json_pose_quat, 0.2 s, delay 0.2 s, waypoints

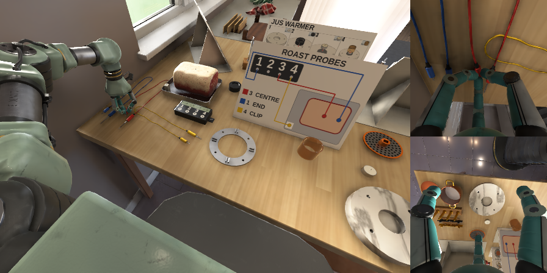R 335 -429 1123, 0 0 -100, 42 91 0, 142, tips 0 -82 147, 71 41 147, -71 41 147. L 464 588 887, -14 -3 -99, 61 -79 -7, 4, tips 0 12 145, 5 -7 144, -8 -5 143. Base. Head 25 51. Camera 95 33 1417, 57 27 -78, 43 -90 0
{"right": {"position": [0.335, -0.429, 1.123], "rotation": [0.001, -0.216, -0.976, 0.000], "gripper": 0.142, "thumb": [0.000, -0.082, 0.147], "index": [0.071, 0.041, 0.147], "middle": [-0.071, 0.041, 0.147]}, "left": {"position": [0.464, 0.588, 0.887], "rotation": [0.011, -0.943, -0.325, 0.070], "gripper": 0.004, "thumb": [0.000, 0.012, 0.145], "index": [0.005, -0.007, 0.144], "middle": [-0.008, -0.005, 0.143]}, "base": [0.000, 0.000, 0.000], "head": [0.441, 0.889]}

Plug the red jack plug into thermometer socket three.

{"right": {"position": [0.334, -0.429, 1.123], "rotation": [0.002, -0.214, -0.977, 0.000]}, "left": {"position": [0.463, 0.588, 0.901], "gripper": 0.000, "thumb": [0.000, 0.000, 0.138], "index": [-0.006, 0.009, 0.134], "middle": [-0.001, -0.001, 0.139]}}
